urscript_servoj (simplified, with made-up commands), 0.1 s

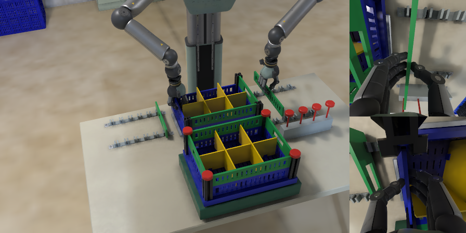R joints 82 44 -116 100 -57 -8 46, 467 -229 88, -2 7 -100, -15 99 8, 6, tips 0 -14 144, 23 9 147, 0 9 147, -23 9 147. L joints 90 43 -119 107 -62 -8 70, 463 235 133, 0 0 -100, -14 99 0, 2, tips 0 12 144, 23 -7 147, 0 -7 146, -23 -7 146. Torso joints 879. Base. Camera 1978 -349 1314, -76 5 -65, 11 99 -6
right: servoj([1.4288, 0.7638, -2.0197, 1.7537, -0.9956, -0.1395, 0.8040])
right: rq_move(243)
right: set_thumb([0.000, -0.014, 0.144])
right: set_index([0.023, 0.009, 0.147])
right: set_middle([0.000, 0.009, 0.147])
right: set_ring([-0.023, 0.009, 0.147])
left: servoj([1.5684, 0.7521, -2.0711, 1.8724, -1.0897, -0.1479, 1.2259])
left: rq_move(251)
left: set_thumb([0.000, 0.012, 0.144])
left: set_index([0.023, -0.007, 0.147])
left: set_middle([0.000, -0.007, 0.146])
left: set_ring([-0.023, -0.007, 0.146])
set_torso([0.879])
set_base([0.000, 0.000, 0.0000])

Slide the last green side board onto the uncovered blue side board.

right: servoj([1.4580, 0.7740, -2.0220, 1.7796, -1.0127, -0.1286, 0.8199])
right: rq_move(240)
right: set_thumb([0.000, -0.015, 0.144])
right: set_index([0.023, 0.011, 0.147])
right: set_middle([0.000, 0.011, 0.147])
right: set_ring([-0.023, 0.011, 0.147])
left: servoj([1.7058, 0.7445, -2.0494, 1.9814, -1.1860, -0.0541, 1.2667])
left: rq_move(255)
left: set_thumb([0.000, -0.014, 0.128])
left: set_index([0.023, 0.010, 0.138])
left: set_middle([0.000, 0.008, 0.139])
left: set_ring([-0.023, 0.009, 0.138])
set_torso([0.875])
set_base([0.000, 0.000, -0.0002])
